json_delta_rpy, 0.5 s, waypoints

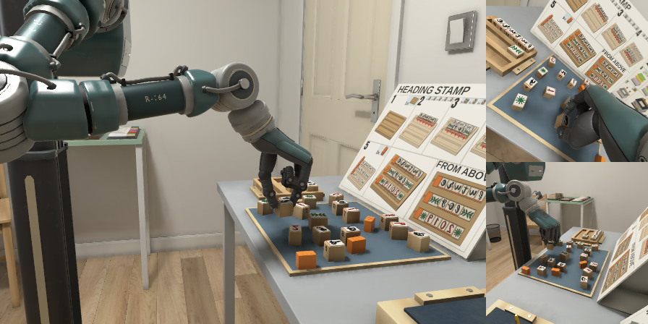R 392 -313 61, -1 1 -100, 100 10 -1, 10, tips 15 28 124, 17 63 125, 7 44 67, -10 40 59, -21 40 54. Base. Camera 196 -936 263, 19 96 -20, 98 -19 0

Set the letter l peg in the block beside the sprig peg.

{"arm": {"position": {"x": 22.7, "y": 62.9, "z": 23.1}, "rotation": {"roll": 0.5, "pitch": -2.7, "yaw": -1.5}, "grip": 0.00, "thumb": {"thumb_x": 2.2, "thumb_y": 20.4, "thumb_z": -6.5}, "index": {"index_x": 1.8, "index_y": -20.3, "index_z": -7.3}, "middle": {"middle_x": 0.0, "middle_y": 1.0, "middle_z": -3.8}, "ring": {"ring_x": 0.1, "ring_y": 1.7, "ring_z": -3.3}, "little": {"little_x": 0.0, "little_y": 1.0, "little_z": -2.0}}, "base": {"forward": 0.0, "left": 0.1, "turn_left": 0.0}}
